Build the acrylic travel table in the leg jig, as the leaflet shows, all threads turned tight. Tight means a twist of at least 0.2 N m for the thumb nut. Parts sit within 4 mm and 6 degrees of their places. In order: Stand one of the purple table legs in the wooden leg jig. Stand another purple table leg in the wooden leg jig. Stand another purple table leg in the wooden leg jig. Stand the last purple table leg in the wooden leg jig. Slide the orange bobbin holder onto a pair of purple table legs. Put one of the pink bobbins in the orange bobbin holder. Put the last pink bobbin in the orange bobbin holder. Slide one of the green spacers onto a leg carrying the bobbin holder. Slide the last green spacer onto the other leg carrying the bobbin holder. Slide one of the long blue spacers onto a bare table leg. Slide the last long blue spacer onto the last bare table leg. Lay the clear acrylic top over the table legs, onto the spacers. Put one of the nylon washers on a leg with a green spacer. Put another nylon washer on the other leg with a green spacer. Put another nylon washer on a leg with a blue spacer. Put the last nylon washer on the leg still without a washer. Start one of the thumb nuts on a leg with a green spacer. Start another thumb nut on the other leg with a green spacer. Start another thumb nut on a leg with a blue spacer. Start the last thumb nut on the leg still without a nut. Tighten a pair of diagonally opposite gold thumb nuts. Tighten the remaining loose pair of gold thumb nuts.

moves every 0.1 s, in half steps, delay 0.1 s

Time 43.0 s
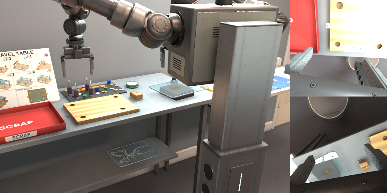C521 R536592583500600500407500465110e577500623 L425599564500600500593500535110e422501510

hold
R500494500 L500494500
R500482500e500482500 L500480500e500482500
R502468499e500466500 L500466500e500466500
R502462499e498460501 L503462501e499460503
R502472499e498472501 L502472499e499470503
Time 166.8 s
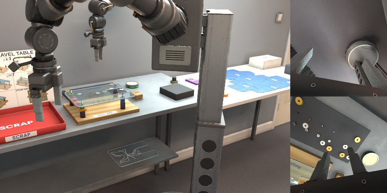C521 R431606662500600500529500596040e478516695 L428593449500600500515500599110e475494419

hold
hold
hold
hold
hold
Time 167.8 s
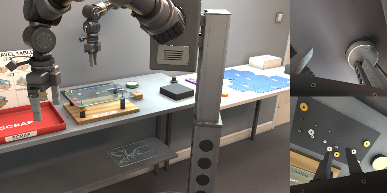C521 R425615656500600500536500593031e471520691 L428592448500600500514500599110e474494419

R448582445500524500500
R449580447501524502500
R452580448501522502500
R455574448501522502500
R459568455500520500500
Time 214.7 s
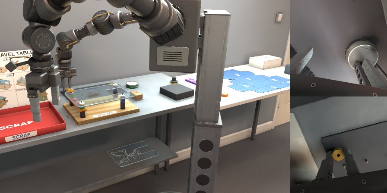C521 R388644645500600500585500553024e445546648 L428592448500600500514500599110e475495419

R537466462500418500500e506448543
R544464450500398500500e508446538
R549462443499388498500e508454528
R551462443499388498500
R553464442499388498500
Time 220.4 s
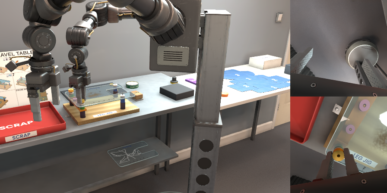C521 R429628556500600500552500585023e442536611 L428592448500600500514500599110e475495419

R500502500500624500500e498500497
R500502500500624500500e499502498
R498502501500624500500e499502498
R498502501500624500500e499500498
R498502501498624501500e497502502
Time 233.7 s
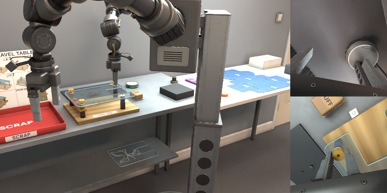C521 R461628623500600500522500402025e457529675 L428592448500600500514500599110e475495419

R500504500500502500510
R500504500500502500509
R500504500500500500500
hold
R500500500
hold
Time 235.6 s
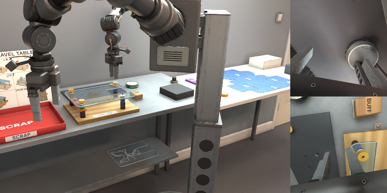C521 R458625638500600500564500423034e468525689 L428592449500600500514500599110e475495419

R487532565501438502500
R486538575501414502500e548532541
R483546589500400500500e554536544
R482550597500398500500e555534541
R481550600501398502500e553538535 Le500502500
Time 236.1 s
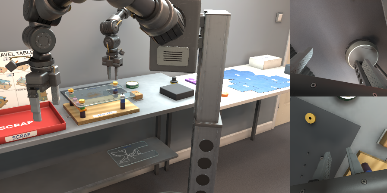C521 R454633655500600500595500470034e480531700 L428592448500600500514500599110e475495419

R480546594501404502500
R485538576500420500500
R489530557500442500500
R493514530501468502500
R498504511
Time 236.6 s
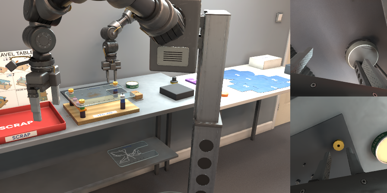C521 R449644677501600499590499545034e489538705 L428592448500600500514500599110e475495419

hold
hold
R502500499500500500500
R500508500
R500520500
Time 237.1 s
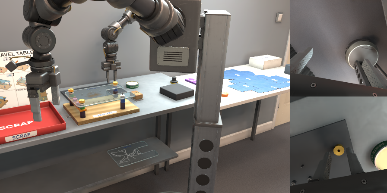C521 R449645677500600500588500547034e489538705 L428592448500600500514500599110e475495419

R502528499e498526497
R502524499e502526499
R500516500e506520501
R500508500e503510501
hold
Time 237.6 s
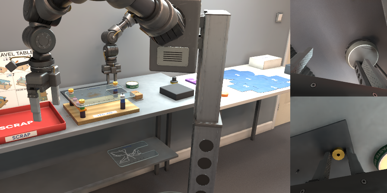C521 R449650677500600500588500547034e489543705 L428592448500600500514500599110e475495419

hold
hold
R500498500500500500485
hold
hold
hold
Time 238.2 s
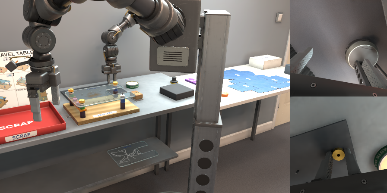C521 R449650677500600500588500547025e489543705 L428592448500600500514500599110e475495419

hold
hold
R500500500500500500492
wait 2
R501478494
R503458486500494500500
R506454472500466500500
R511462457500436500500
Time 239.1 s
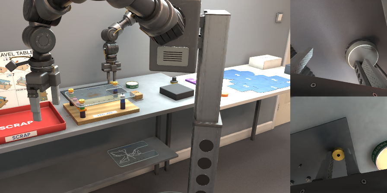C521 R450645676500600500587500550025e490541706 L428592448500600500514500599110e475495419

R515462438500408500500e475472487
R519460426500396500500
R519456419500388500500
R520456416499388498500
R520456416499386498500
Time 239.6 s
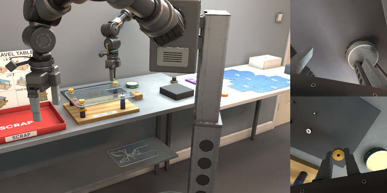C521 R455634657500600500511500599025e482533701 L428592448500600500514500599110e475496419

R519458422500390500500e448468460
R517462427500398500500
R515468438500412500500
R512476452499438498500
R511482462499458498500
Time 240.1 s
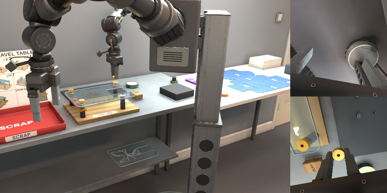C521 R459625640500600500435500576025e471527692 L428592448500600500514500599110e475495419

R511484455500462500500
R514484444500452500500
R514486436500428500500e449488440
R516490433500404500500e449492435
R519494422500390500500e441494419
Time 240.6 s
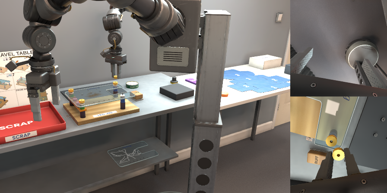C521 R462622628500600500409500541025e463525683 L428592448500600500514500599110e475495419

R521494415499388498500
R522492408499388498500
R522494408500388500500
R523494407500388500500
R523492407500388500500e461478373
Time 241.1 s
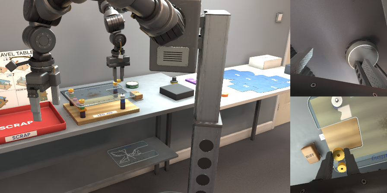C521 R468620604500600500421500439025e446525653 L428592448500600500514500599110e475495419

R523492407500390500500e470470372
R522492412500394500500e480480384
R519494426499412498500e490498411
R513496449499436498500e495498441
R507498474497466499500
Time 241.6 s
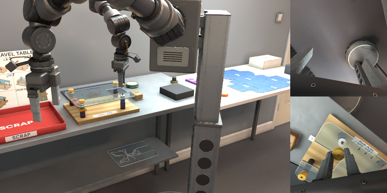C521 R473618584500600501491501400025e442521627 L428592448500600500514500599110e475495419

R502500492498486501500
R500500500
hold
hold
R501522502
R502542503
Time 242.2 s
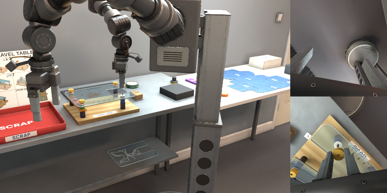C521 R473618582500600500497500400025e442523626 L428592448500600500514500599110e475495419

R502546503
R499532503
R501522502
R500516500
R502510499
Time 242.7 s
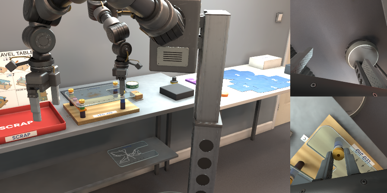C521 R473627583500600500497500400025e441531626 L428592448500600500514500599110e475495419

R500504500
hold
hold
R500504500500548500500
R500506500500596500500
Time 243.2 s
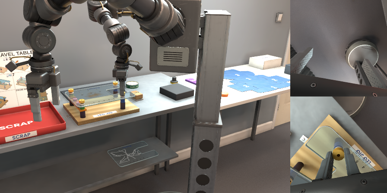C521 R473628583500600500495500400025e441531626 L428592448500600500514500599110e475495419

R500506500500622500500e501502497 Le498500501
R500506500500626500500
R500506500500626500500
R500506500500626500500
R500506500498628501500e500502500 Le502500499
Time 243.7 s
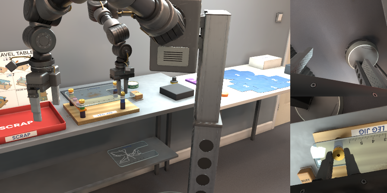C521 R474628583500600501407500463025e441531625 L428592448500600500514500599110e475495419

R500506500498626501500
R500506500500624500500
R500506500500626500500
R500506500500626500500e501504497
R500506500500626500500
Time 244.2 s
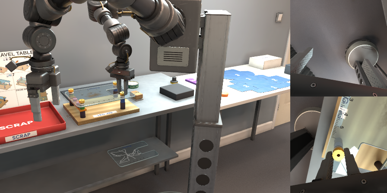C521 R474628583500600500417500556025e441531625 L428592448500600500514500599110e475495419

R498506501500626500500
R498506501500626500500
R498506501500628500500e500502500
R498506501500628500500
R498506501500626500500
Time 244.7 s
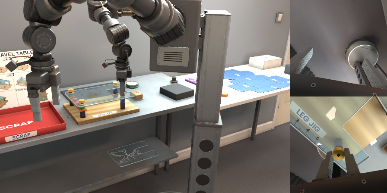C521 R474628583500600500511500599025e441531626 L428592448500600500514500599110e475495419

R498506501500626500500
R498506501500626500500e501502497
R498506501500626500500
R498506501500626500500
R498504501500626500500
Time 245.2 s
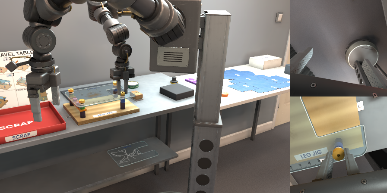C521 R474628583500600500596500528025e441531626 L428592448500600500514500599110e475496419

R498504501500628500500e500502496
R498504501500622500500
R501504502500606500500
R501504502500584500500
R501504502500550500500
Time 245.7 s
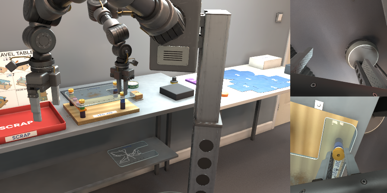C521 R474628583500600500582500442025e441531626 L428592448500600500514500599110e474495419

hold
hold
hold
R500504500500500500510
R500504500500500500509
hold
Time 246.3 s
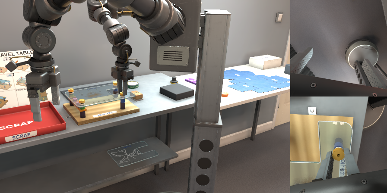C521 R474628583500600500572500431025e441531625 L428592448500600500514500599110e474495419

hold
hold
R501500502
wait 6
L502498499
L504498495503498501500
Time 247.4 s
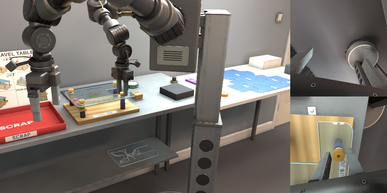C521 R474629583500600500572500431034e441532625 L428592448500600500514500599110e475495419

L505498492503496501500
R500500500 L507498488504494502500e519502493
L509498487504494502500
L510498486506492501500
L511498488508492502500e529510482
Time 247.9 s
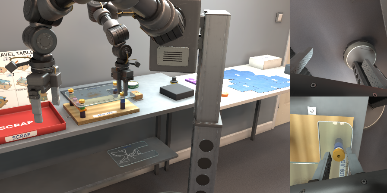C521 R474629583500600500572500431034e441532625 L430592446499600503510497599110e480497415

L511500488510490501500
L512502490511490502500
L513504491511490502500e538526473
L515506493514492503500e539528475
L515508497516492502500e537532476
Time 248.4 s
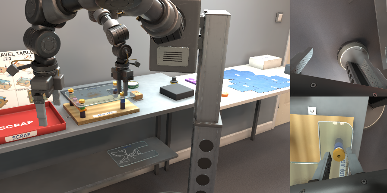C521 R474629583500600500572500431034e441532626 L432592443496599511503489599110e487501411

L513512506518492503500e536542475
L512516511520492501500e531550475
L510518520522494500500e530552476
L507518526523496502500e525558479
L504518536523498502500e518560484
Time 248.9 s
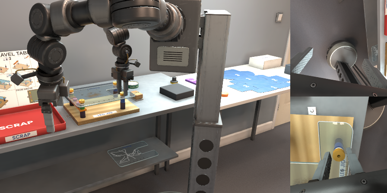C521 R474629583500600500572500431034e441532626 L435595445493596527497473596110e496511405

L500518548525500503500e514568484
L498518556527504502500e502570492
L493514566527506502500e493574493
L488512574527510502500
L485506584527514504500e474570505
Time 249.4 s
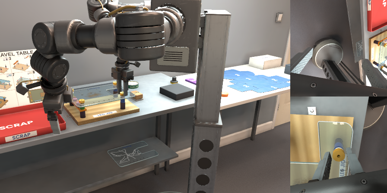C521 R474629583500600500572500431034e441532625 L435600457492588547498452588110e498528402

L483502589527516504500e466560510
L482494595524518504500e451556517
L481488600522522505500e441552523
L483480603520526506500e433544529
L484474605519528507500e426530533
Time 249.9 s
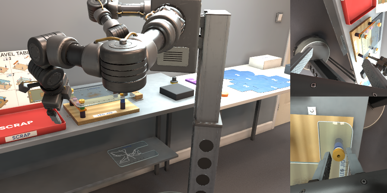C521 R474629583500600500572500431034e441532625 L431600479498575566512435575110e488544405

L488468603516530506500e421520539
L491464601512532507500e419510545
L494460599508532509500e419496547
L497458592504534509500e419482552
L500456585502534511500e416466554
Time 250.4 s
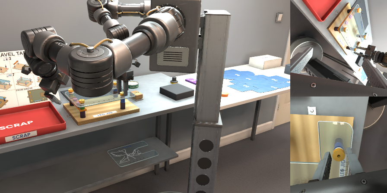C521 R474629583500600500572500431034e441532625 L427592505512567573535428560110e468549415

L504456576498534511500e424456556
L505456568493532512500e428444558
L507456559490532514500e437434562
L508460550488530515500e447424558
L508462542484528515500e452414559
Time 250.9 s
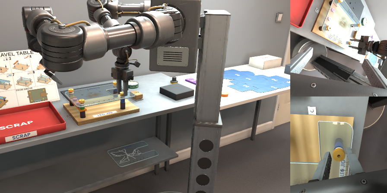C521 R473629583500600500572500431034e441532625 L428580525527572564560436548110e446533432

L504462533481524515500e461412558
L503464524479522516500e471408559
L501466516479520516500e484402556
L499466510478518517500e491402553
L497466502478516517500e500406552
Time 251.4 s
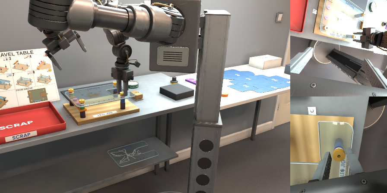C521 R473629583500600500572500431034e441532625 L429572532528584547575451544110e440514443

L495466496478512517500e508410550
L493466493478510517500e516410547
L492466488478506517500e519416545
L490468485476504515500e523422543
L489468483478504514500e527428538
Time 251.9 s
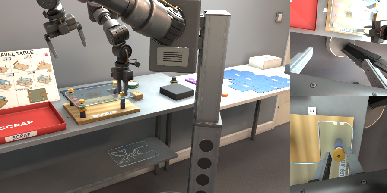C521 R474629583500600500572500431034e441532625 L427562530518595524586473544110e443488457

L489468483481502515500e530434535
L491468482483502514500e531440530
L491470482484500512500e530446528
L492472484486500511500e528454525
L492474484488498510500e527460520
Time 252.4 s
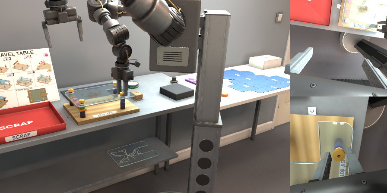C521 R474629583500600500572500431034e441532625 L425555526508599510589489545110e449475464

L493478485490498506500e524468518
L495482489492498505500e521474515
L496486491493498504500e515480512
L498490494496500505500e512486507
L500494496497500502500
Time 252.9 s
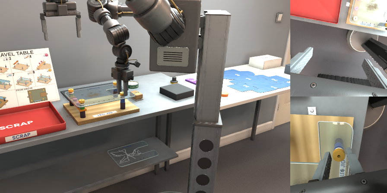C521 R474629583500600500572500431034e441532626 L423550523501600501588499547110e455467468

L499498498498500501500
hold
hold
hold
R499472498e501464497 L493520507500492500460
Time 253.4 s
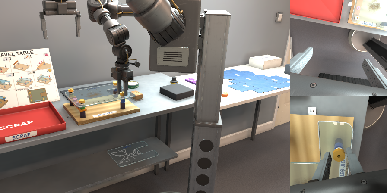C521 R474629583500600500572500431034e441532626 L423549522500600500588500547110e455467469

R498448497 L484544512500484500460
R493442485500494500500 L471570518500474500460
R487454475500482500500 L462588522500468500460
R488472477500450500500 L459596524500466500460
R490488485500416500500 L460598526501464502460e449562535
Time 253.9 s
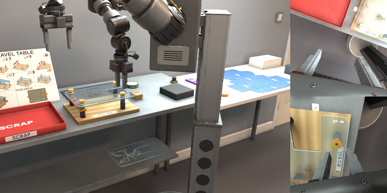C521 R472618580499600500578500438034e442521624 L417564526500600500578500563067e446474473

R495498492502396499500 L460596526501464502500e454562536
R495498492500390500500 L461594528501464502500
R496498491500388500500 L462592527501464502500
R495498489500388500500e500496493 L461596525501464502500e453588530
R493500485500388500500e501494490 L459596524500464500500e456592531
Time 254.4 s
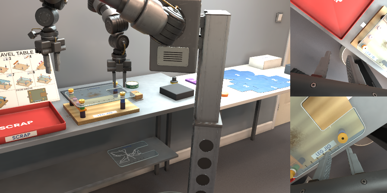C521 R470617577500600500594500533034e442520622 L406591534500600500552500586034e431495483

R489500483500388500500e500496488 L459596524500466500500e463588535
R490500480500386500500e501498487 L460594526501466502500e467594531
R490500480500388500500e500498486 L464590525499466503500e475592531
R490500480500388500500e503496482 L471572518499472503500
R489500479500388500500 L477550512501482502500
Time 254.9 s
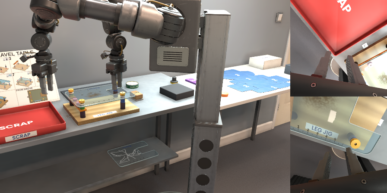C521 R468617572500600500526500596034e442519619 L396614539500600499525501597034e424517492

R490500480500386500500 L488526508501490502500
R490498480500388500500 L497508502500496500500
R490498480500388500500
R489500479498386501500e502490484
R489500479498388501500e504486481 Le500506496
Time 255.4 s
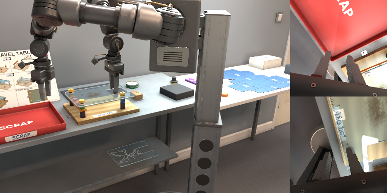C521 R465617567500600500434500575034e443518614 L395617540500600500521500598034e423520493

R489500479500388500500
R490500480500386500500
R490500480500388500500
R490500480500388500500
R490500480500388500500e507484477
